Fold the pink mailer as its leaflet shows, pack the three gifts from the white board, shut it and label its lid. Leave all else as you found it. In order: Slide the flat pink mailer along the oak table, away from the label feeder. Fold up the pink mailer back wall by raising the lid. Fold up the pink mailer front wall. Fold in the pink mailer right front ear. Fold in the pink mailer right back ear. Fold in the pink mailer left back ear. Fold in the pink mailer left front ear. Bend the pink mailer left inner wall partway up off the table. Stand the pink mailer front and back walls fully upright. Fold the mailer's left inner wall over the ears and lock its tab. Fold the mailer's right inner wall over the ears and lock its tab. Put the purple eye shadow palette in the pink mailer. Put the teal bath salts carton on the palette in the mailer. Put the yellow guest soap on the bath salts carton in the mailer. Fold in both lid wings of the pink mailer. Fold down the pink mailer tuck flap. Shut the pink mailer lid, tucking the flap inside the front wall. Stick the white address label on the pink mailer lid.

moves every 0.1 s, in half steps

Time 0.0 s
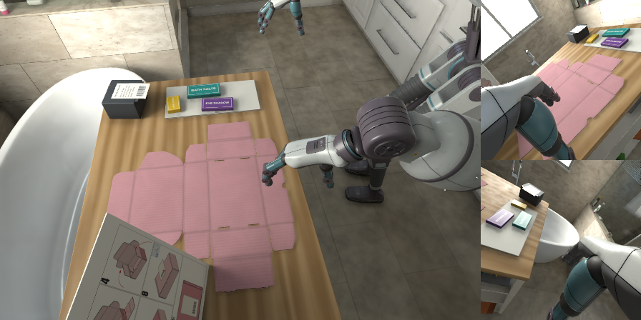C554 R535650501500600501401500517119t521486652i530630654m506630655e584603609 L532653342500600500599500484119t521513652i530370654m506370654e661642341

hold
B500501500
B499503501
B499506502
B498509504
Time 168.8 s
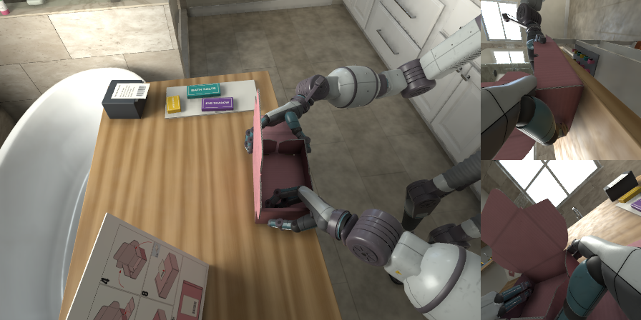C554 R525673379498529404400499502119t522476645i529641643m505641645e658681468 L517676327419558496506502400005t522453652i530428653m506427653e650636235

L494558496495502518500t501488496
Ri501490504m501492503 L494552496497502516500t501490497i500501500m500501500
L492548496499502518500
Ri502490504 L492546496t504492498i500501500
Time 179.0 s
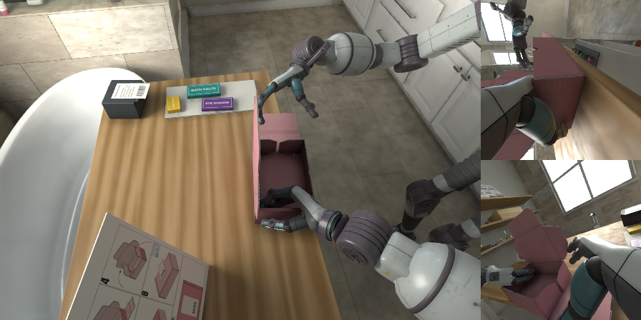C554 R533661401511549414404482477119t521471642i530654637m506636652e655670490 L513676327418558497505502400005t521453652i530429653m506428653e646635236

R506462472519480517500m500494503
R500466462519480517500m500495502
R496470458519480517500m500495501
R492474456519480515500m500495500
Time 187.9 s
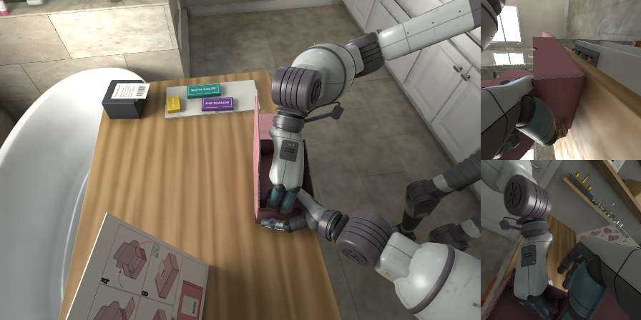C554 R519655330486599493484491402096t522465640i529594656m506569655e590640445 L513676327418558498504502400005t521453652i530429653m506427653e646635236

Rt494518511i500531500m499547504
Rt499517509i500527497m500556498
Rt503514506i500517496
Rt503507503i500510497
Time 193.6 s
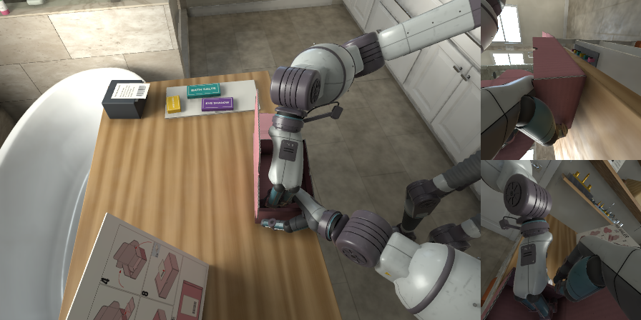C554 R519655330486599493484491402000t521551653i530564655m506562653e590640445 L513676327418558498504502400005t521453652i530429653m506427653e646635236

R488516505500502498500t500501499
R488512503m500501501
hold
hold
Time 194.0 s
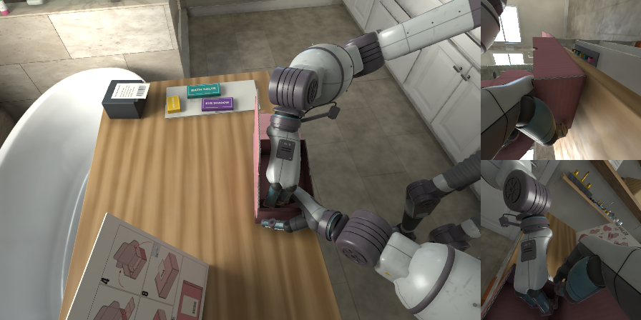C554 R518656331486599493483491402000t521550652i530565654m506563654e590640446 L513676327418558498504502400005t521453652i530429653m506427653e646635236

hold
R492520494500494500500
R491534489502490500500
R492538492
R492530494
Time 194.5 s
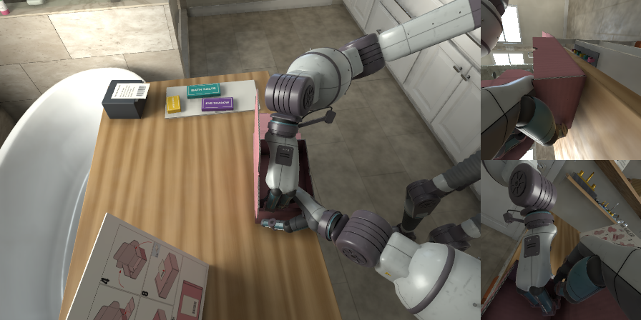C554 R518660330486599493487492401000t521550652i530565654m506563654e590641444 L513676327418558498504502400005t521453652i530429653m506427653e646635236

R492526498t501503500i500497499
R492530500t501502500i500498500
R492536500
R492544500t501503499i500499500
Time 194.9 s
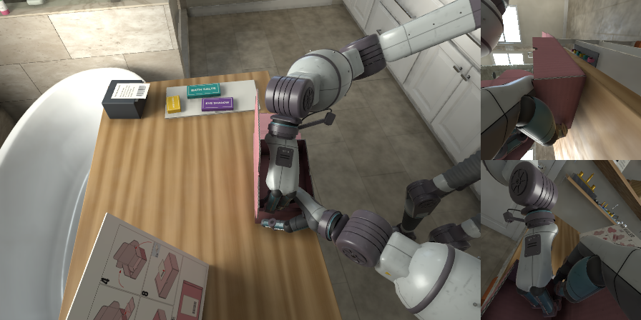C554 R518661330486599492487490401000t521549653i530563654m506563654e591642444 L513676327418558498504501400005t521453652i530429653m506427653e646635236

R492552500
R492558502t501503499
R492560502
hold
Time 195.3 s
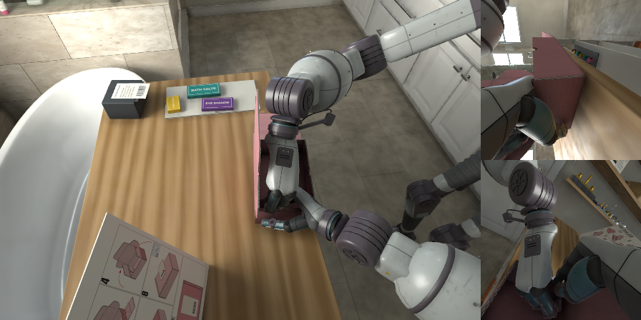C554 R518661330486599490487489401000t520547653i529561654m506563654e591642444 L513676327418558498504501400005t521453652i530429653m506427653e646634236

Ri501502501
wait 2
R494548504t500503499 L496552492497502520500
R494538504i501503501 L496542492497504512500
R494526502 L492530494500504508500
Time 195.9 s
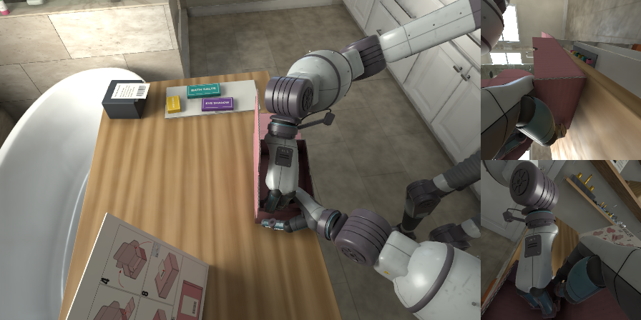C554 R518661330487599491487489401000t520548653i530562654m506563654e591642444 L513677327421561497504500400004t518453652i530428653m506427653e645634236

R494516502i501502500 L492516494500502506500
R496504500t501502499 L492506494500502500500
R496496500t501502499 L492498494500502496500
R498494500t502512495i499493497m500496498 L494496496500502496500
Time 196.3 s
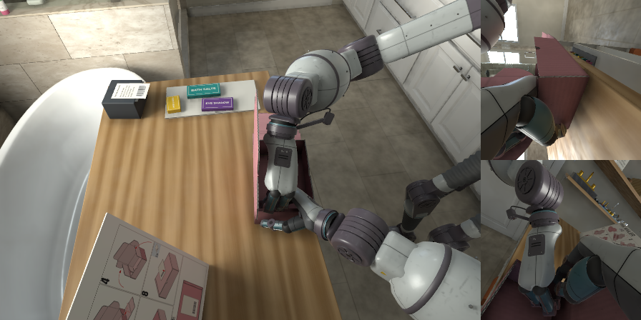C554 R517660330487599493487491401000t521549652i531565654m506563654e590641444 L512676326423564498503500400004t519452652i530428653m506427653e643632236

Rt503522491i499486494m501493496
Rt503524490i499484493m501492496
Rt502516494i499489495m501496498
R500508500t501507497i498495498m500499499
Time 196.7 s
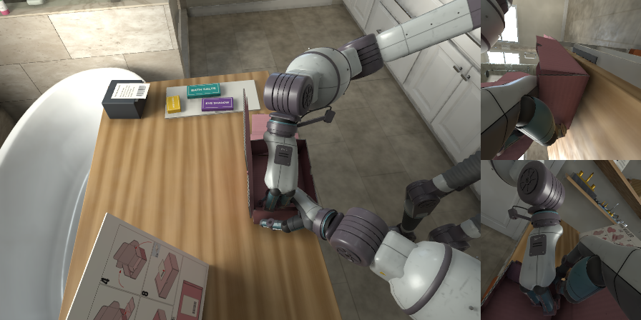C554 R517659330486599493487491401000t521554651i534562654m506561653e590640444 L512675326423564498503500400004t519452652i530428653m506427653e643631236

Rt500499500i497501500m499501501
Rt500496501i499502501m499502501
R504508500 L502512500
R508508502t500498500 L502514500
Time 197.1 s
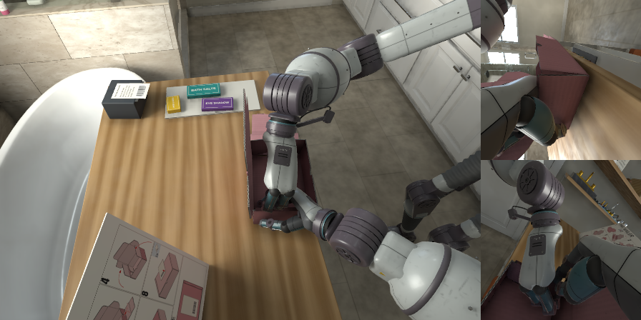C554 R517659330486599493487492401000t520550652i531565655m505563654e590640444 L512675326423564498503500400004t519452652i530428653m506427653e643631236

hold
Rt502511496i499492497m501496498
Rt503523491i498485493m501493496 Lt502485495i500507498
Rt504526489i498482491m501491495
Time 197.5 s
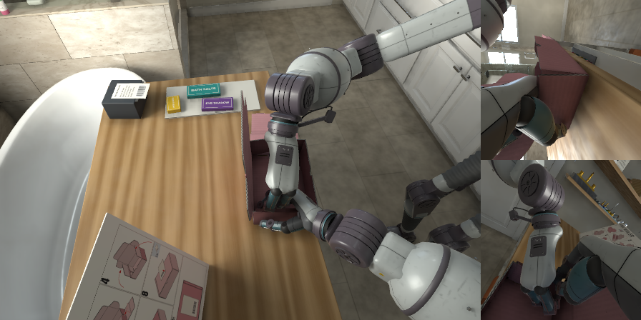C554 R518659330486599493487492401000t520553651i531563654m506562653e590641445 L512676326423564498502500400004t519452652i530428653m506427653e643631236

Rt503517493i498488494m500495497
Rt502509497i497494498m500497499 L500512500500500504500
R500506500t500499500i495503501m500499500 L500518500500500508500t502487496
Rt501493502i499504502m500501501 L502526498499500512500
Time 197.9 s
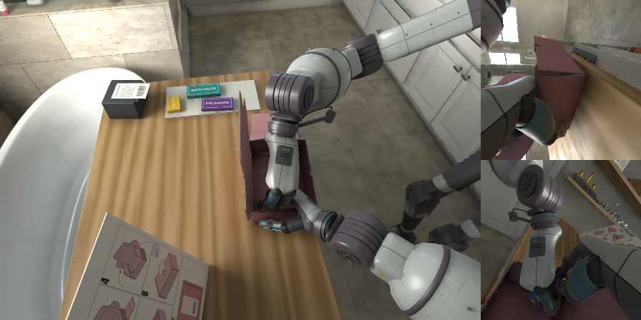C554 R518659330487599493487492401000t519556650i532562654m505563654e590641445 L512676326422562498503501400004t519452652i530428653m506427653e644632236

Rt501493502i500503501m500501501 L502532498499500514500
Rt501494501 L500540498499500516500t504487496i499505498m500504499
Rm500501500 L500548498499502520500
Rt501505499i499496499m500499499 L500554496499502526500
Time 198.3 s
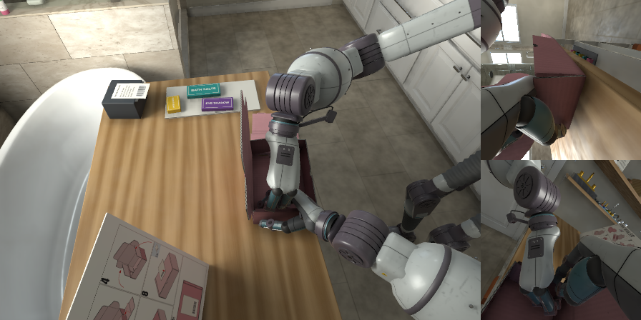C554 R518660331486599493487491401000t519549651i532565655m505564655e590641445 L512677327420560498504501400005t518452652i530428653m506427654e645633236

Rt502517494i499488495m501495497 L500562496498502530500
Rt504527489i498482491m501491495 L500564496498502532500
Rt503521491i498485493m501493496
Rt502512496i497493497m500496498
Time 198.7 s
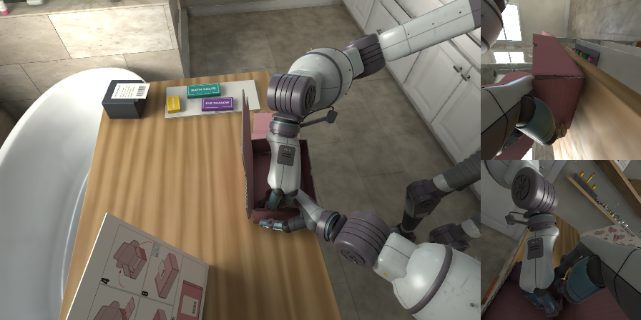C554 R519660331487599493487492401000t520558649i535557652m505563654e591641445 L512676327419558498505503400005t519453652i529428653m506426654e646635237

Rt501501500i496502501m500498499
Rt501494502i498505502m500500501
R492504498t501492502i499505502m500501501
R484506495t501492502i500504502
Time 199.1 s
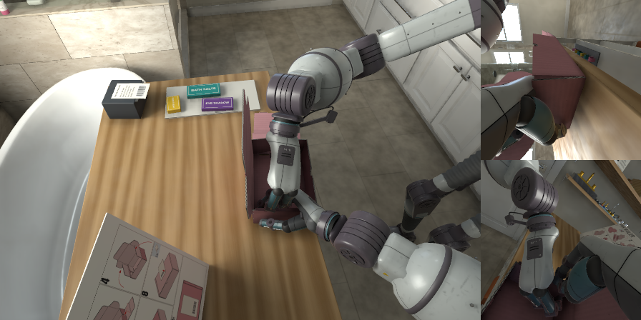C554 R518660331486599493487491401000t518556649i532562654m505564655e590641445 L512676327419558498505503400005t519453652i529428653m506426654e646635237

R480512495
R482518495t500496501 L500562492
R488528497t501505499i499496498m500498499
R492532498t503517494i499488495m501494497
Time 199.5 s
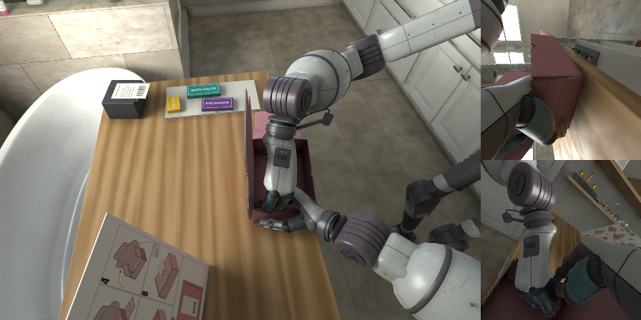C554 R517661330486599493487491401000t519550651i532564655m505564655e590641443 L512677327419558497505502400005t518452652i529428653m506426654e646635237

R492542502t504527489i498482491m501491495
R492550502t503521491i498486493m501493496
R496558504t502510496i496493497m500496498
R494556506t501499500i496504502m501498499
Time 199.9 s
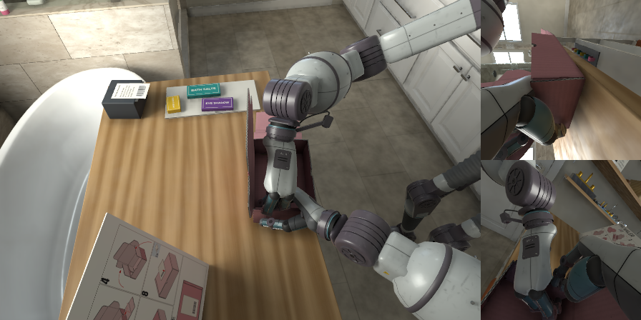C554 R517662329486599491487489401000t519560648i533555651m505563654e591642443 L512677327418558497505502400005t518452652i529427653m506426655e646636237

Rt500492503i499508504m500500501
Rt500490503i500508504m500501501
Ri502508503m499503502
Rt500491502 L496558496499504522500
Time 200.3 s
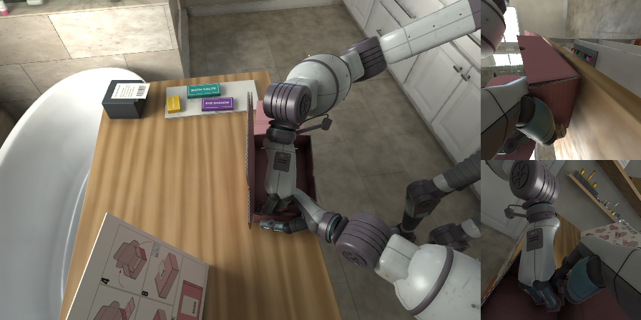C554 R517666330486599492487490401000t518557649i532559653m505562654e592643444 L513677326417556498503501400005t517453652i528427653m506428654e646635236

R490516499t499491502i502507503m499504502
R490500505i502507503m499504502
R491482512m499504502
R495464514t500497501i500500499m500502501
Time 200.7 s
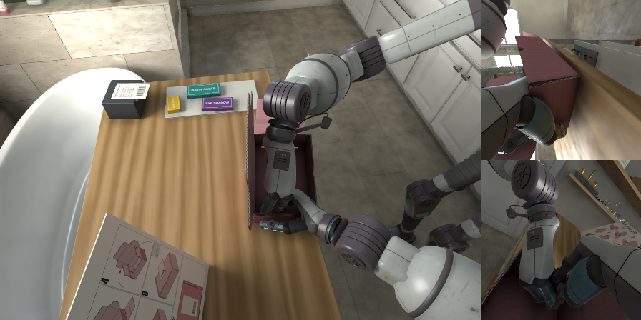C554 R517664332486599493487491401000t517549650i534564656m504565655e591643445 L512677326417556499503502400005t518453652i528427653m506428654e646634236

R499454514t502511497i499493497m501496498 L498552496497500516500
R499454514t504523492i498487494m502492496 L496542496498500508500
R495468510t505526489i498487492m502490494 L496532498500500500500
R494488506t504516493i499495496m501494497 L496522498500502494500
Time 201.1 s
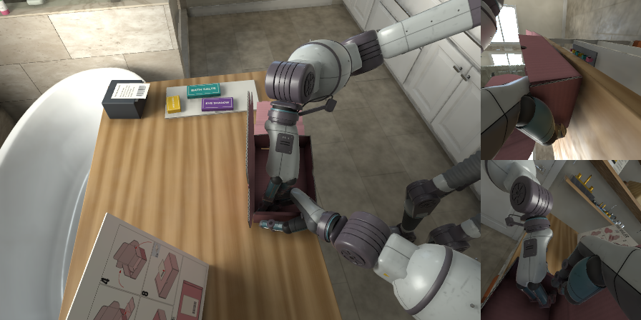C554 R517654335486599493487491401000t518556649i534553652m504564654e590639447 L512677327419558497504501400005t518453652i528427653m506428654e646635236

Rt503506497i498504500m501497498 L496510498501502488500
Rt501496502i498508503m500499500 L498500498499502482500
Rt500490504i499509504m500501501 L498498498499502486500t502494498i500503499m500503499e480474499
Rt500490503 Lt500501500i499501499m500501499
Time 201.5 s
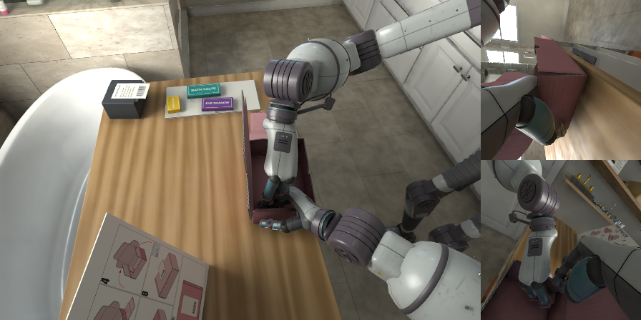C554 R517654335487599493487492401000t518558648i532559653m504565655e589639447 L512676326425566498503500400005t518452652i529427653m506426654e642631236

Li499500499
Lt500501500m500500499
Rt501503499i500497499m501497499 Lt500501500i500499500m500499500
Rt503516494i498489495m501494496 Lt500502500i500498500m500498500
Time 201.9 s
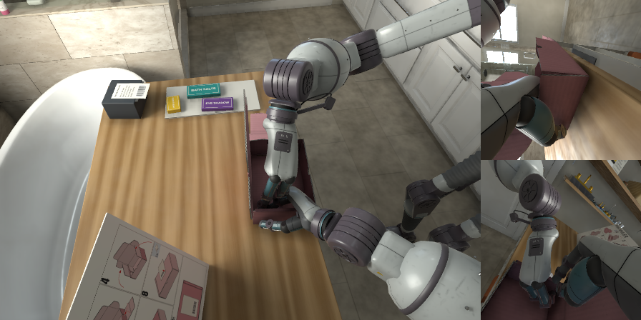C554 R517654335486599493487492401000t518550650i533564655m504565655e589639447 L512676326425566498502500400008t518455652i528426652m506426653e642630236

Rt505526490i498482492m501490495 L500506500500500498500t500506500i500494501m500494501
Rt504520493i498487494m501493496 Lt502509500i501492501
R502506500t502510497i496495498m501496498 Lt503508501i501493502
Rt500498501i497503501m501499499 Li501497501
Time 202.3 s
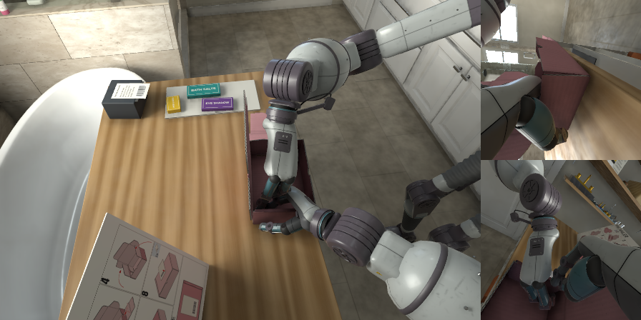C554 R517654335487599493487492401000t520561647i535556652m504563654e589639447 L512676326425567498502500400022t519462653i529419654m506420654e641629236

Rt499491503i497506503m501501501
Rt499489503i499506502 Lt501500500i501501500
Rt499489503i500504502m500501501 Lt501500500i501502500
Rt499489503i501504502
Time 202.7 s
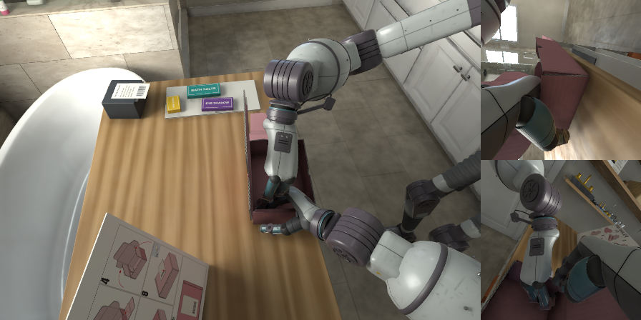C554 R517654335487599493487492401000t519559648i532561654m505563655e590639448 L512677326426567498502500400024t521464653i530418654m506420654e641630236

hold
Rt499490502i502505501
Rt498490502m500502501
R500502500t498490502i502506502 L500500500
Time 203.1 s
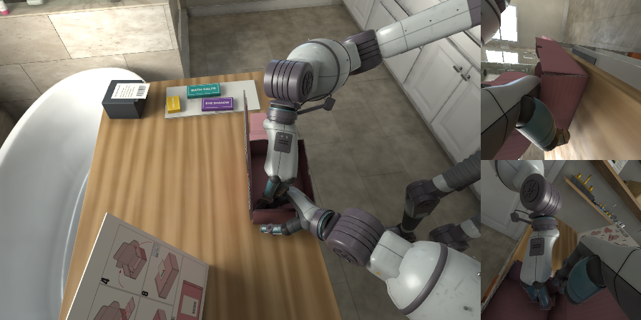C554 R517654335487599493487492401000t518557647i533559654m504563655e590639448 L512677326426567498502500400024t521464653i530420654m506420654e642630236

R500498500m499502501
L500498500
Rt501507498i500496498m500497498
Rt504519494i498487494m501493496
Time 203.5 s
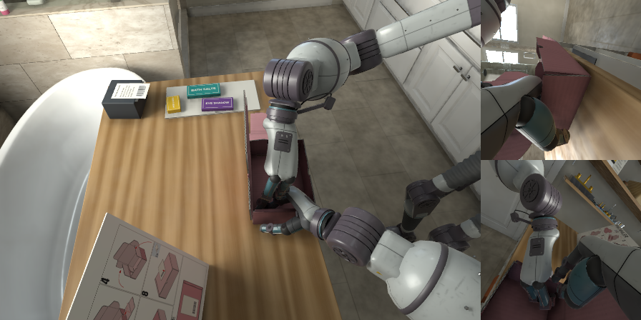C554 R517654335487599493487492401000t516550649i535565656m504565655e589639447 L512676326426567498502500400024t521464653i530420654m506420654e641629236

Rt505526490i497482491m502491494
R502502502t503518493i497488494m502492496 Lt500501500i500499500m500499500
R512488531490502501500t502509496i497496498m501496497
R526472568478504503500t500489502i499511503m500507500
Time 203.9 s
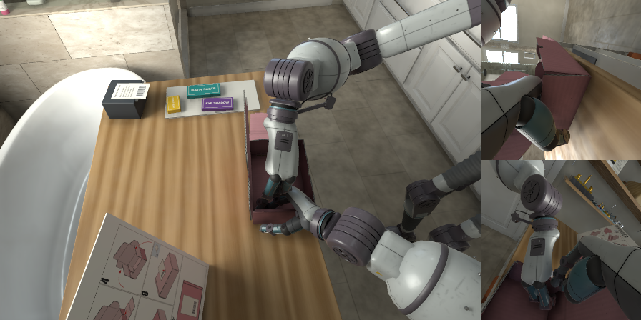C554 R518653336486599492487490401000t519561647i535555651m504564654e590640450 L512676326426567498502500400025t521465653i530419654m506419654e641629236

R536468600470506502500t499474504i499526505m500516501
R540476610470506502500t499471505i500527506m501519503
R538490610470506502500t500478504i500519503m501513501 L512486501504494494500
R536498608470506502500t501491502i499507500 L524468499509486484500
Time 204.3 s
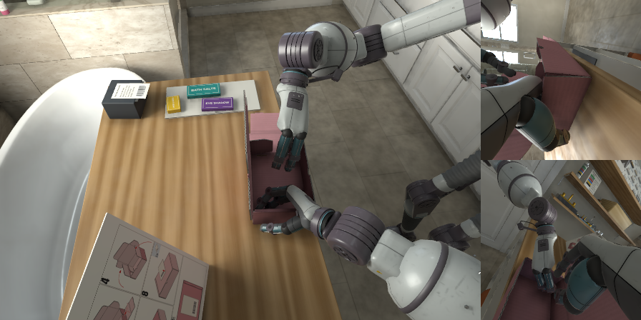C554 R525648356483595472483470406026t518535651i534581657m504582656e605648471 L513675327427568498504501400026t521465653i530419654m506419654e642629235

R538502608468508502500i498501498m501501499 L532452498511482479500
R540504608468508502500t502500501i497501499 L532448502511482479500
R542512609468506504500i498500499 L530448502511480479500
R542520607470506504500t501501501i498500500 L526446501511480477500
